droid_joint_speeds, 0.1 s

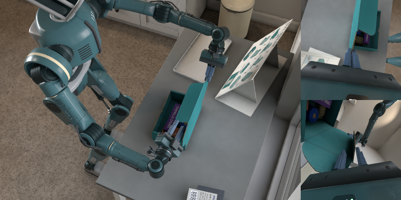R joints 38 19 -3 54 107 -91 -41, 567 -168 978, 12 99 1, -68 7 73, 30. L joints 70 17 -51 45 86 -90 -74, 613 108 970, -5 -55 -84, -100 9 1, 2. Torso joints 427. Base. Camera 793 -904 2322, -24 51 -83, 94 35 -5

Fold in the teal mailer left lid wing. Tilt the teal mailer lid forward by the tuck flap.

[0.39, 0.31, -0.10, -0.39, -0.19, -0.47, -0.58, 0.73, 0.00, 0.01, 0.00, 0.01, 0.00, 0.00, 0.00, 1.00, 0.000, 0.000, 0.000, 0.00]
